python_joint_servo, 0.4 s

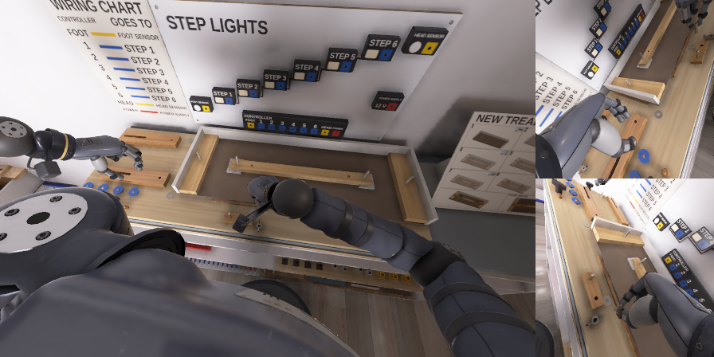R joints 49 4 -80 114 29 -82 39, 329 163 958, 0 0 -100, 53 85 0, 0, tips 15 37 124, 16 55 126, 6 44 66, -10 41 58, -22 41 53. L joints 69 133 -95 118 125 -37 -54, 237 532 1018, 0 0 -100, -96 29 0, 35, tips 15 -22 124, 24 -72 125, 7 -72 125, -10 -40 66, -21 -39 59. Torso joints 770. Base. Head 26 56. Camera 114 32 1469, 50 25 -83, 44 -90 0
right.servo_j([0.860, 0.070, -1.401, 1.997, 0.513, -1.423, 0.685])
right.gripper.move(0.000)
right.move_thumb(0.015, 0.037, 0.124)
right.move_index(0.016, 0.055, 0.126)
right.move_middle(0.006, 0.044, 0.066)
right.move_ring(-0.010, 0.041, 0.058)
right.move_little(-0.022, 0.041, 0.053)
left.servo_j([1.206, 2.313, -1.663, 2.068, 2.187, -0.646, -0.939])
left.gripper.move(0.035)
left.move_thumb(0.015, -0.022, 0.124)
left.move_index(0.024, -0.072, 0.125)
left.move_middle(0.007, -0.072, 0.125)
left.move_ring(-0.010, -0.040, 0.066)
left.move_little(-0.021, -0.039, 0.059)
torso.move(0.770)
base.move(0.000, 0.000, 0.000)
head.move(0.455, 0.977)

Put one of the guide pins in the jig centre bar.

right.servo_j([0.915, 0.272, -1.279, 1.981, 0.697, -1.303, 0.502])
right.move_thumb(0.016, 0.044, 0.122)
right.move_index(0.017, 0.048, 0.123)
right.move_middle(0.006, 0.044, 0.065)
right.move_ring(-0.011, 0.042, 0.058)
right.move_little(-0.022, 0.042, 0.052)
left.servo_j([1.206, 2.313, -1.663, 2.068, 2.186, -0.646, -0.938])
left.move_index(0.024, -0.071, 0.125)
left.move_middle(0.006, -0.071, 0.125)
left.move_ring(-0.010, -0.040, 0.065)
head.move(0.452, 0.978)
